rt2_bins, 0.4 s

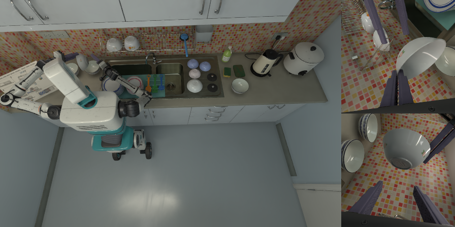R 567 114 289, 73 68 -7, 0 10 99, 77. L 566 235 349, 75 -50 -44, -26 38 -89, 4. Base. Camera -401 -489 1350, 39 0 -92, -4 -100 -2

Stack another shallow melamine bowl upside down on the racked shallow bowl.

0 128 140 123 146 129 128 101 128 128 128 127 128 128 254 128 128 128
